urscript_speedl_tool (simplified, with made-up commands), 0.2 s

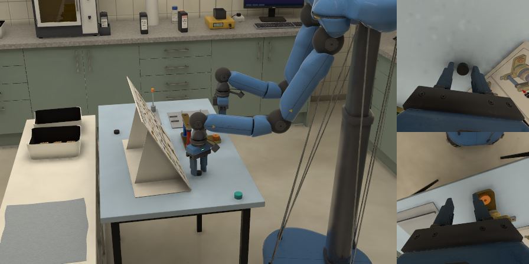R 114 984 2244, 0 100 0, 5 0 -100, 46. L 3 1046 1858, 1 100 0, -76 0 -65, 42. Base. Camera 1065, 0 42 91, 100 0 0

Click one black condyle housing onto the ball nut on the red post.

right: speedl(in_tool([0.000, 0.000, 0.000, 0.00, 0.00, 0.00]), a=5)
right: rq_move(131)
left: speedl(in_tool([-0.002, 0.003, 0.023, 0.00, 0.00, 0.00]), a=5)
left: rq_move(141)
set_base([0.000, 0.000, 0.00])
